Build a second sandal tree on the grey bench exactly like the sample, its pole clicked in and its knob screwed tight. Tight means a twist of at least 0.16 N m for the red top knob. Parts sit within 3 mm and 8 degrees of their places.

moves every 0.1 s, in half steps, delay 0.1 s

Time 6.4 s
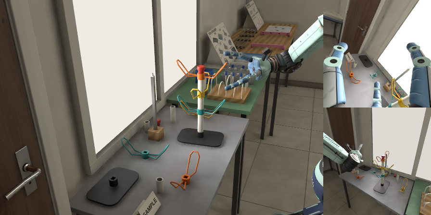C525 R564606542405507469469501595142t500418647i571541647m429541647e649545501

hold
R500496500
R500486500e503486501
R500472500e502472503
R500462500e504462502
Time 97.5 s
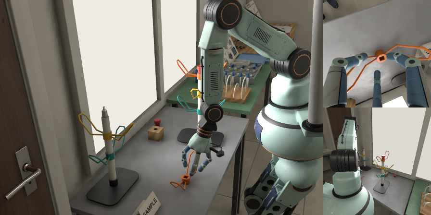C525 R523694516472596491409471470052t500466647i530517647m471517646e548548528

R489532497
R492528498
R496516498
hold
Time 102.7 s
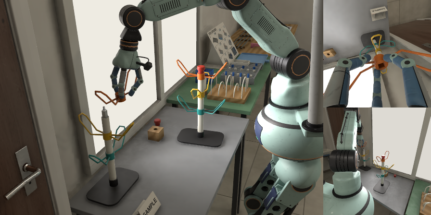C525 R460607510482598492409480462035t500475647i522513647m477513647e557534539

R435510517i490499497
R459510509
R482506504
Rm511499496
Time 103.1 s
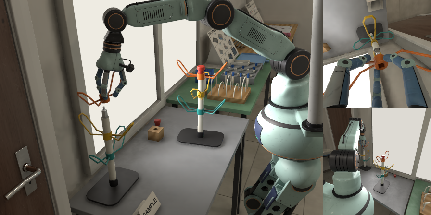C525 R448609513481598492409480463035t500475647i522513647m477513647e545549538

R500498500501500502500
hold
hold
hold
R497510499498498504500i490498496m511499496
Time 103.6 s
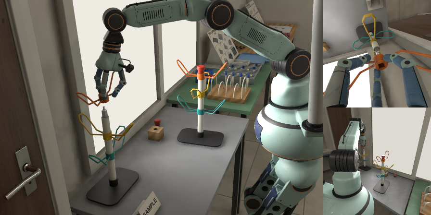C525 R448609513481598493409479463035t500475647i522513647m478513647e545549538

R496518498497496507500i489498496
R497522499497496507500
R500522500
R500522500499500503500m511499497
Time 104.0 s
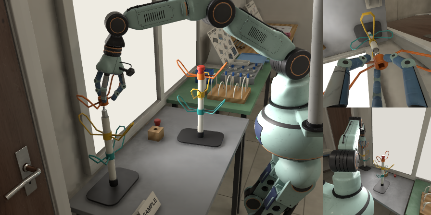C525 R447612513477597491411476461035t500475647i523513647m478513646e546547538

R500522500
R500524500
R500524500i488498496m512499497
R500528500
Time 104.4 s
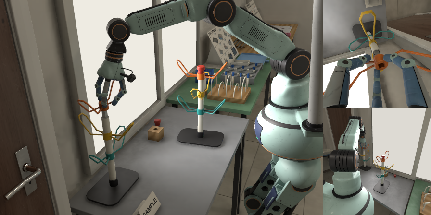C525 R447617513476597490411474461035t500475647i523513647m478513647e546547539

R500530500
R500526500m512499496
R500520500t500494500i493501496m507502496
R500510500t500491500i497504497m503504497
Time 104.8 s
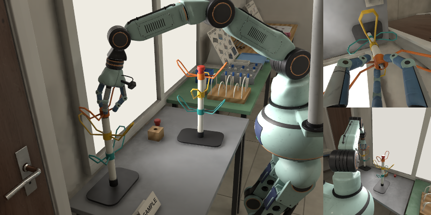C525 R447623513476597490411475461035t500475647i522513647m478513647e545548538

Ri498504497m502505497
Ri499504498m501504498
Rt500499500i500503499m500503499
Ri501503500m499502500
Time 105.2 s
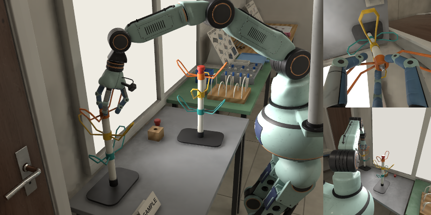C525 R447625513476597490411475461045t500466647i523516644m477517645e545548538

Ri502502501m498502501
Ri504501502m497501501
Ri505499502m496499502
Rm496498501
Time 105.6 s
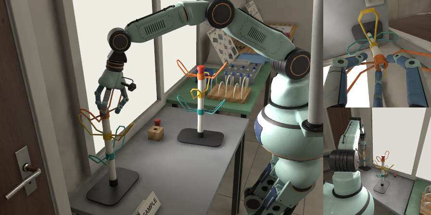C525 R447625513476597490411474461050t500466647i526518646m474519645e545548538

hold
R503498501
R519486507
R537472515
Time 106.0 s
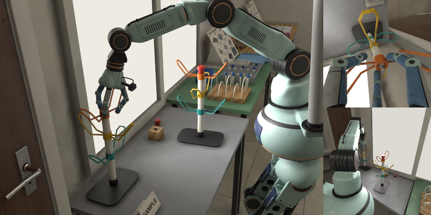C525 R448624513476597490411475461052t500466647i529517646m471517646e545548539

R550458516
R555450513
R559438501
R564428493499504498500
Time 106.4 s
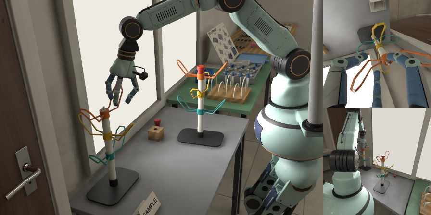C525 R459614516476597490412474461052t500466647i529517646m471517646e555536541

R569432509497510495500
R571448536496514493500
R562474565495518491500
R549498587494520490500
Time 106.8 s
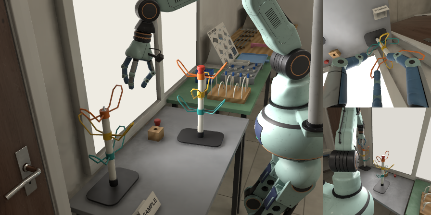C525 R474602520477597490408475469052t500466647i529517646m471517646e569523545

R534520597494520490500
R521532598495520489500
R512540596496520490500
R509546595495518491500
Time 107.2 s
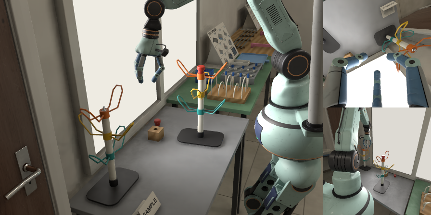C525 R481606541482598488403481485052t500466647i529517646m471517646e575519553

R508548596496518493500
R507550595496518493500
R505550591496518493500
R503552592496518493500
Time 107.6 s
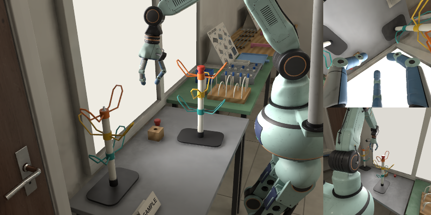C525 R482617562486598486401486499052t500466647i529517646m471517646e571521560

R504552589497516495500
R505556591497516495500
R505556591495516496500
R505558591495518496500
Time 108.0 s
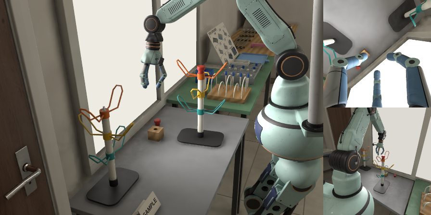C525 R483629581488598484401490512052t500466647i529517646m471517646e565526569

R506560586496516498500
R508560585496516498500
R508562585496516498500
R508566585496516498500
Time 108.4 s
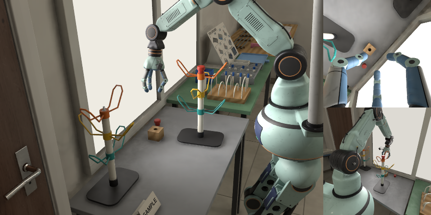C525 R485642601489598481403494525052t500466647i529517646m471517646e559534579

R507566580494516499500
R509570579494516499500
R509574575496516498500
R508578570497516499500
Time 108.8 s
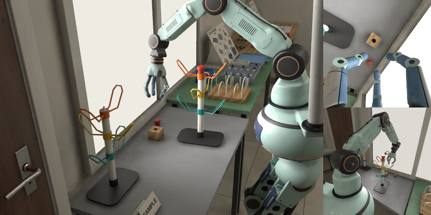C525 R486657618488597478407497536052t500466647i529517646m471517646e555545591

R507582564497516499500
R506586560499514498500
R506588555499514498500
R503586550500514500500
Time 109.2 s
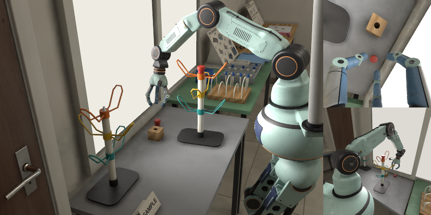C525 R488675632487597477411499546052t500466647i529517646m471517646e551560602

R502570537500510500500
R501552525502508499500
R498526513
hold
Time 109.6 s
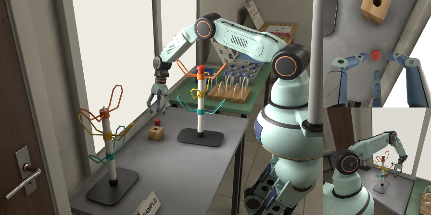C525 R488689639487597478415500553052t500466647i529517646m471517646e549574609

hold
hold
hold
R497518495t500503500i498498500m502499500
R495534491t500507498i493495498m507496498
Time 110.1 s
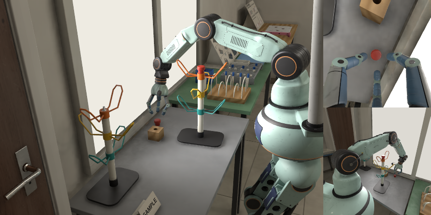C525 R488689639486597479415500553052t500466647i529517646m471517646e549575609

R496540493t500503499i497498499m503498499
R498538497t500498501i502501501m498501501
R500536496t500496501
R499528498i503502501
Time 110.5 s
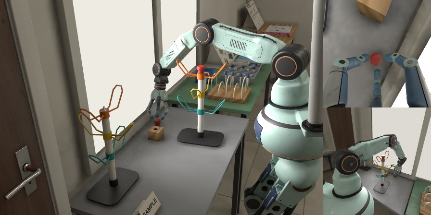C525 R487697638487597478415500553044t500469646i526515646m474515645e547581609

R499516498
R500506500
hold
Rt500506500i495498500m505497500
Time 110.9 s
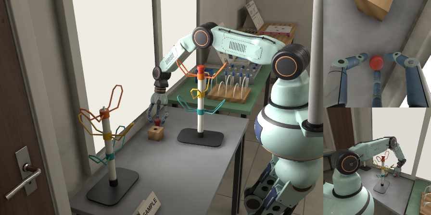C525 R487701638486597479415500553050t500467646i529516647m471517647e546584609

Rt500510500
Rt500505500i496497500
Rt500505500i496497500m505497500
Ri496497500
